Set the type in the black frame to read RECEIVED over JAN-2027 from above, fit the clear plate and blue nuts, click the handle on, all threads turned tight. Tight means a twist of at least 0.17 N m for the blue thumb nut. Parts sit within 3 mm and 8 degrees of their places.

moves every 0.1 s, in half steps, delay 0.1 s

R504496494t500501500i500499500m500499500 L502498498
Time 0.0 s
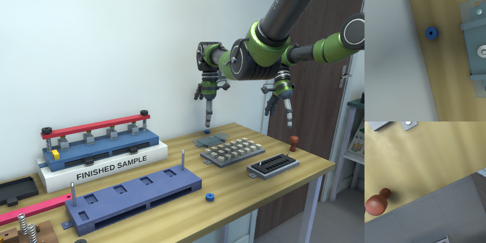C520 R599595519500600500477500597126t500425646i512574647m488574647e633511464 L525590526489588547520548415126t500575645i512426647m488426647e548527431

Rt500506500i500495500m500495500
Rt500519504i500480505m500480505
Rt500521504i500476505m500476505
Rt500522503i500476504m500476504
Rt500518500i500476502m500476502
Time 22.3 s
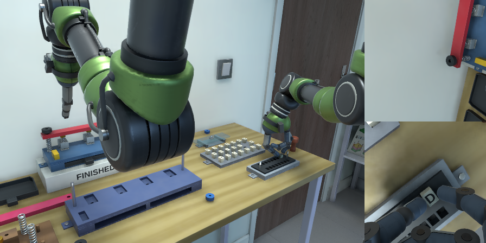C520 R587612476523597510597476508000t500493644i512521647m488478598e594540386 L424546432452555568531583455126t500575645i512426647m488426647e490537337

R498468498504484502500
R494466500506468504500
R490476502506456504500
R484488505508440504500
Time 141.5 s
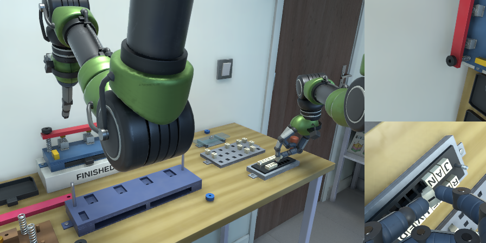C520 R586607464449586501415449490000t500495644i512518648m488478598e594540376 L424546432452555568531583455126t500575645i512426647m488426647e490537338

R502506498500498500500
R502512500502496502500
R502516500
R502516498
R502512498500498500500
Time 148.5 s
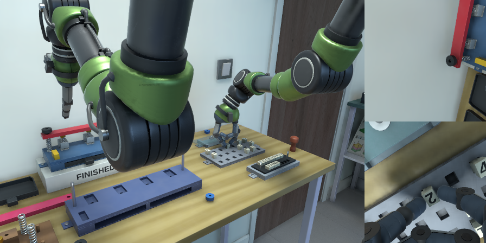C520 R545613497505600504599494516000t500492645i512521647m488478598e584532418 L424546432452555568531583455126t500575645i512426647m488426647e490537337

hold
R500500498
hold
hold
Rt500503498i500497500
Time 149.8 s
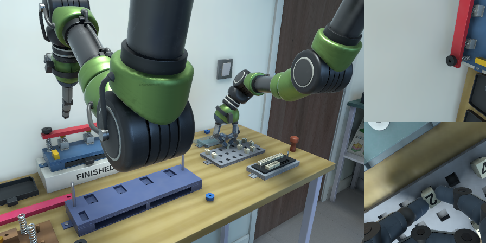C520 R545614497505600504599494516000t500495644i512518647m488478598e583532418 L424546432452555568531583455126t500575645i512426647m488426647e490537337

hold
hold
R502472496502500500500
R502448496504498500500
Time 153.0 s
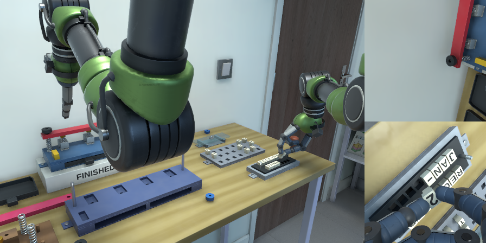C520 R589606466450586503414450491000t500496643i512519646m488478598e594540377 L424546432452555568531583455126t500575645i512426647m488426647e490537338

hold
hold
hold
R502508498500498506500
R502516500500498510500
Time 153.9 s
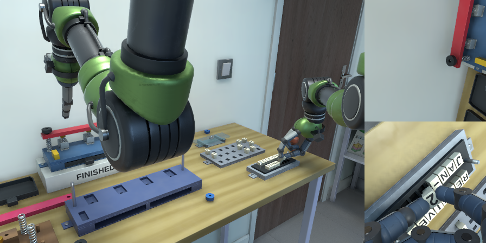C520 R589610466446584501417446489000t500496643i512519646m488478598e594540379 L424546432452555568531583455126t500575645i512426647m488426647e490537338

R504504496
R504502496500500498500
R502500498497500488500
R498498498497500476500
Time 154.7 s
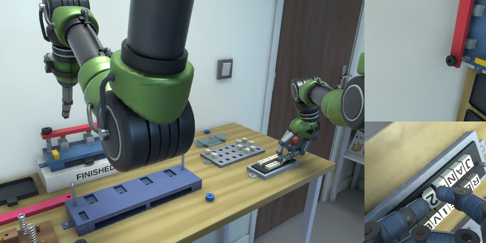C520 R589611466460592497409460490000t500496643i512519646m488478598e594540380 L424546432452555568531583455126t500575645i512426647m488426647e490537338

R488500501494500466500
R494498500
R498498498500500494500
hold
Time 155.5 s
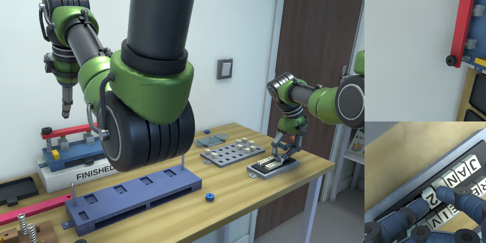C520 R587611466481598494402481491000t500496643i512519646m488478598e594540383 L424546432452555568531583455126t500575645i512426647m488426647e490537337

Rt500485506i500506500
Rt500494502i500503500
Rt500504498i500499500
Rt500510496
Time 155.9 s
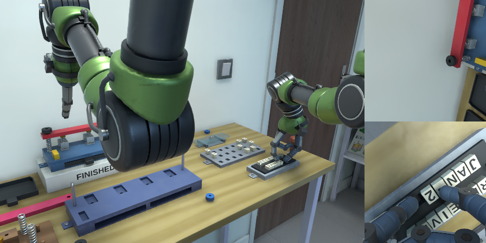C520 R587611466481598494402481491001t500483648i512524646m488478598e594540383 L424546432452555568531583455126t500575645i512426647m488426647e490537338

Rt500508497
hold
hold
R500484502
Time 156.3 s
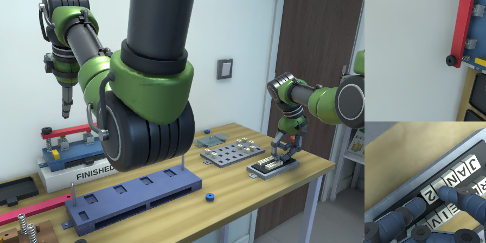C520 R587611466481598494402481491000t500492645i512522646m488478598e594540383 L424546432452555568531583455126t500575645i512426647m488426647e490537337

R496470510500500498500
R488470533500498496500
R477478555500498494500
R464490584502496494500
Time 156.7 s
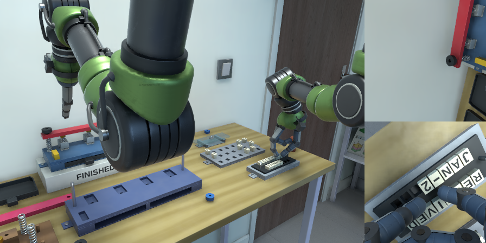C520 R586607469483598494402482490000t500492645i512522646m488478598e594540385 L424546432452555568531584455126t500575645i512426647m488426647e490537337

R455496604502496492500
R450498621502496492500
R446498629502496492500
R446496629504496492500
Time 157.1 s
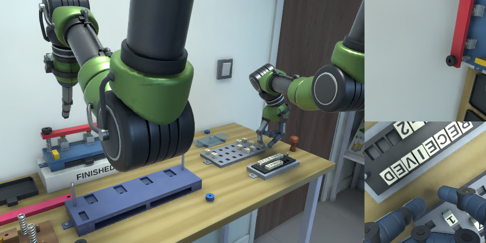C520 R579607486487599494402486488000t500492645i512522646m488478598e590538401 L424546432452555568531583455126t500575645i512426647m488426647e490537338

R446496623504496492500
R451500608504496492500
R458504592504496492500
R471512565
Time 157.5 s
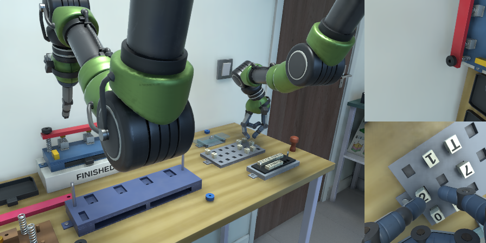C520 R570607507492600495401491486000t500492645i512522646m488478598e582529424 L424546432452555568531583455126t500575645i512426647m488426647e490537337

R482518541
R493516518
hold
hold
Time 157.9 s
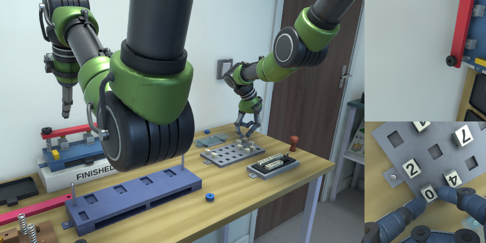C520 R567610514494600496401493485000t500492645i512522646m488478598e577520437 L424547432452555568531583455126t500575645i512426647m488426647e491537337

hold
hold
hold
R502502496
R502506498
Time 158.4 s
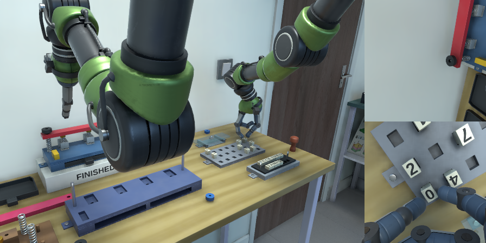C520 R567611514494600496401493485000t500492645i512522646m488478598e577520437 L424546432452555568531583455126t500575645i512426647m488426647e490537337

R504510498
R502512498
R502510498
R500506498
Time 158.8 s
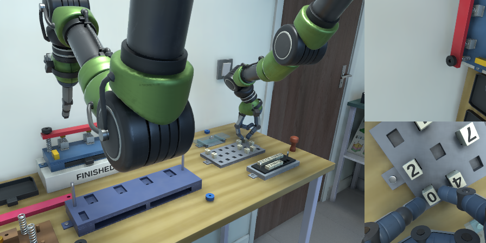C520 R568613514494600496401493485000t500492645i512522646m488478598e577519439 L424546432452555568531583455126t500575645i512426647m488426647e490537337

R500502496
R500500496
hold
hold
hold
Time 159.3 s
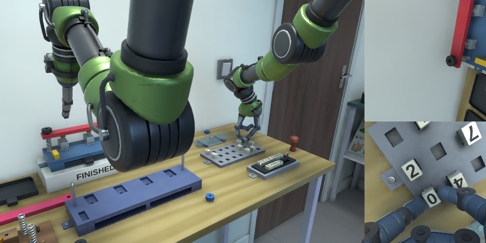C520 R568614514494600496401493485000t500492645i512522646m488478598e577518439 L424546432452555568531583455126t500575645i512426647m488426647e490537337

Rt500503499i500496501
hold
Ri500497500
Rt500503499i500497500
Rt500504498i500495498
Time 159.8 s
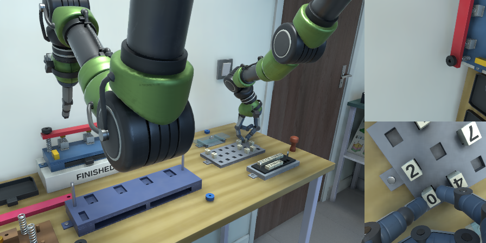C520 R568614514494600496401493485000t500494644i512520647m488478598e577518440 L424546432452555568531583455126t500575645i512426647m488426647e490537337

Rt500505497i500494498
Rt500506497i500492497
Ri500492497
Ri500491497
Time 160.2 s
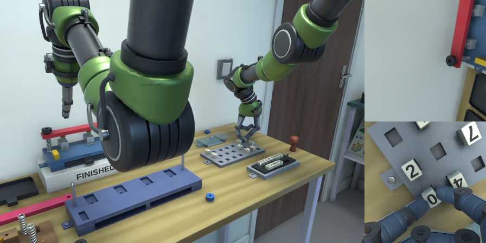C520 R568614514494600496401493485000t500496643i512519647m488478598e577518440 L424546432452555568531583455126t500575645i512426647m488426647e490537337

hold
hold
R502472498
R502448496
R506436490500502502500
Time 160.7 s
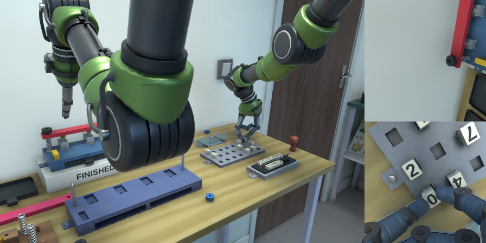C520 R568612514494600496401493485000t500496643i512519647m488478598e577519439 L424546432452555568531583455126t500575645i512426647m488426647e490537337

R509444480500502506500
R522462459501502512500
R535478436501502520500
R550490410501502526500
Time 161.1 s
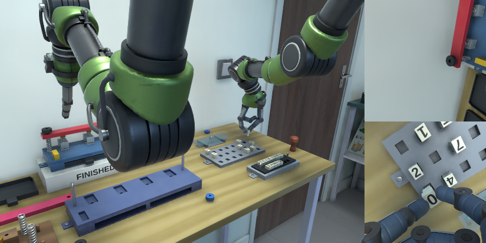C520 R569603511490599496402489486000t500496643i512519647m488478598e580525431 L424546432452555568531583455126t500575645i512426647m488426647e491537337

R561496391503504530500
R568498375504504534500
R570498369504504534500
R568498371504504534500
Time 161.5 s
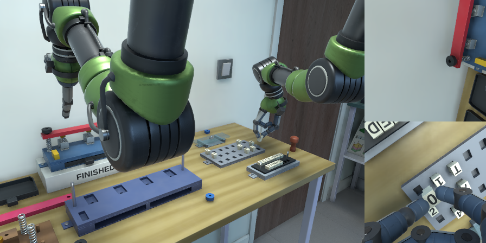C520 R579603493473596498405473488000t500496643i512519647m488478598e589536410 L424546432452555568531583455126t500575645i512426647m488426647e490537337

R564500377504504532500
R555506393503502530500
R546512412501502526500
R531522442501502518500
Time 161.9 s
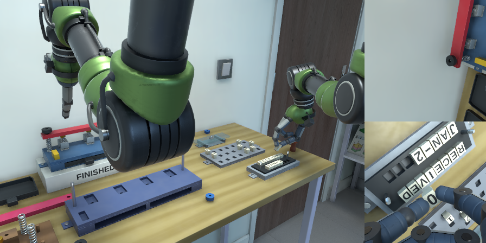C520 R589603474456590501411456489000t500496643i512519647m488478598e594540387 L424546432452555568531584455126t500575645i512426647m488426647e490537337

R518526465501502512500
R509520484
hold
hold
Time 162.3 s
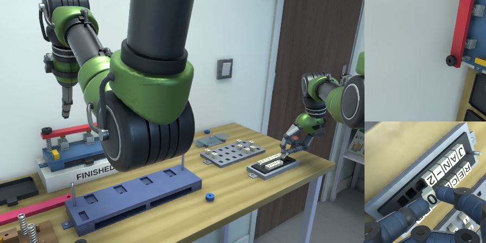C520 R592607468449586502414450489000t500496643i512519647m488478598e594540380 L424546432452555568531583455126t500575645i512426647m488426647e490537338

hold
R500500498
hold
R500504498500500502500
R502510498500498504500
R504516498
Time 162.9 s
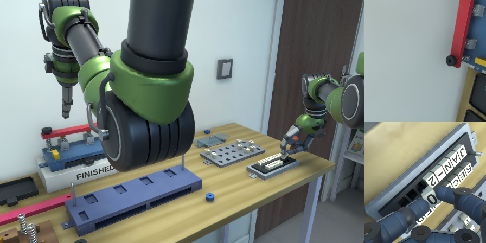C520 R592607468449586501414450489000t500496643i512519647m488478598e594540380 L424546432452555568531583455126t500575645i512426647m488426647e490537338

R502516498502498504500
R502514498
hold
R504504498500500500500
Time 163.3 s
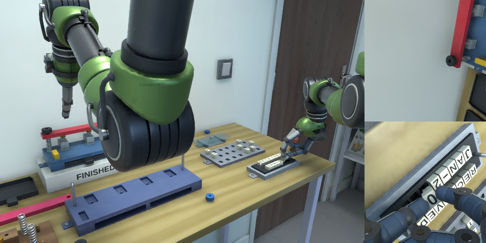C520 R592610468447585501416448488000t500496643i512519647m488478598e594540381 L424546432452555568531583455126t500575645i512426647m488426647e490537338

R504502498
R504500498500500494500
R500500498497500484500
R496498500495500470500
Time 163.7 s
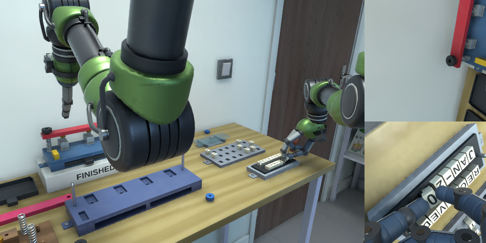C520 R593611468448585501415448488000t500496643i512519647m488478598e594540381 L424546432452555568531583455126t500575645i512426647m488426647e490537338

R490498500494500460500
R486496501492500452500
R484498501492500450500
R486498503494500458500
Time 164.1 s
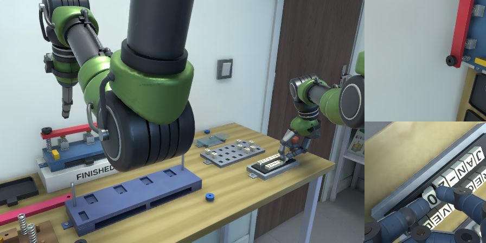C520 R592611468465594498407465490000t500496643i512519647m488478598e594540382 L424546432452555568531583455126t500575645i512426647m488426647e490537338

R490498500497500474500
R496498500
hold
hold
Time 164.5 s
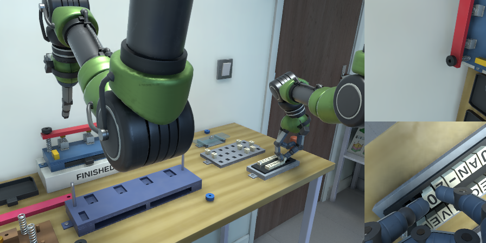C520 R590611468483599495402483491000t500496643i512519647m488478598e594540384 L424547432452555568531583455126t500575645i512426647m488426647e490537338

hold
Rt500494502i500502500
Rt500490504i500504500
Rt500487505i500505500
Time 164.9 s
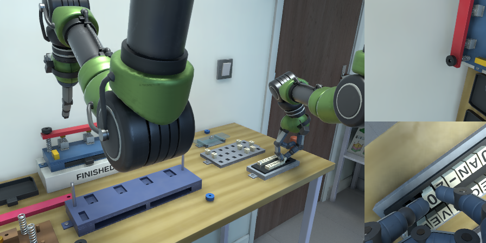C520 R591611468484599495402483491000t500495643i512519647m488478598e594540384 L424546432452555568531583455126t500575645i512426647m488426647e490537337

Rt500493503i500503500
Rt500502500i500501500
Rt500507498i500498500
hold
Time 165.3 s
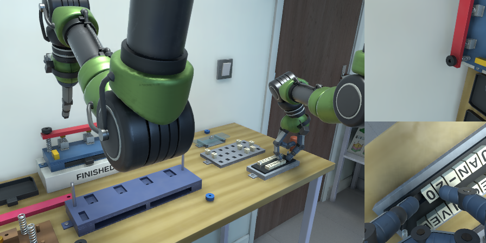C520 R590611468484599495402483491000t500485648i512523647m488478598e594540384 L424546432452555568531583455126t500575645i512426647m488426647e490537337

Rt500504498
Rt500502499
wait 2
R500486498502506500500
R500472500506514502500
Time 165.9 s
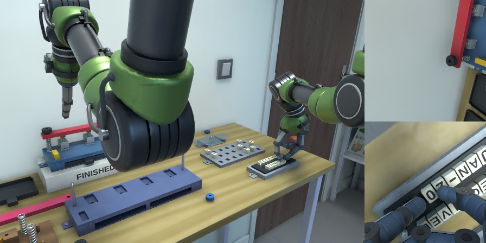C520 R590611468483599495402483491000t500492645i512521647m488478598e594540384 L424546432452555568531583455126t500575645i512426647m488426647e490537337

R496472502508530502500
R494480508510544502500
R491490514510558504500
R487496521512570505500
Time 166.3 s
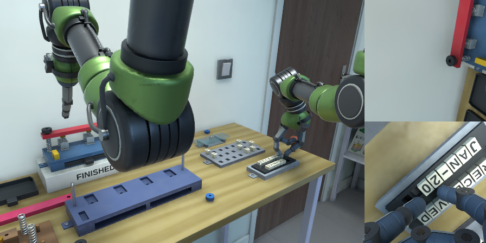C520 R590607469483598502402483503000t500492645i512521647m488478598e594540384 L424546432452555568531583455126t500575645i512426647m488426647e490537337

R483498527512580507500
R479500531513588511500
R478498535511596514500
R476498539507602518500
